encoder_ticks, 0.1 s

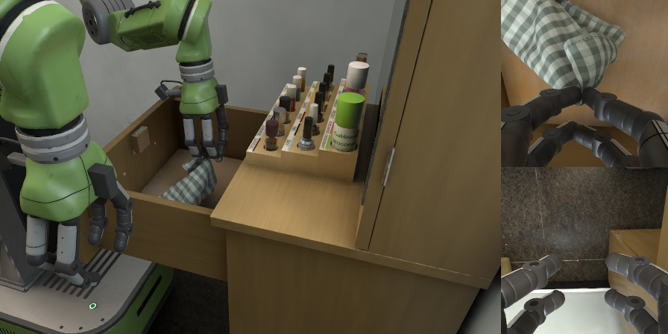R joints 24 -13 61 66 117 151 4, 453 -362 211, 0 0 -100, 0 100 0, 37, tips 19 -27 147, 18 27 147, -18 26 147, -18 -27 146. L joints -30 -9 39 78 42 -125 -17, 455 -10 141, 14 -4 -99, 0 100 -4, 0, tips 18 4 148, 18 -10 147, -18 -12 149, -18 -3 144. Torso joints 621. Base. Camera 725 -613 564, -24 78 -57, 95 30 1
2318,1904,2741,2794,3384,3765,2089,37,19,-27,147,18,27,147,-18,26,147,-18,-27,146,1707,1951,2488,2938,2524,628,1857,0,18,4,148,18,-10,147,-18,-12,149,-18,-3,144,621,0,0,2048

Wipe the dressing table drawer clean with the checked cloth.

2318,1905,2740,2794,3384,3765,2090,37,19,-27,147,18,27,147,-18,26,146,-18,-27,146,1741,1958,2437,2966,2422,734,1760,0,19,-22,133,18,23,127,-18,25,127,-18,-29,127,621,0,0,2048
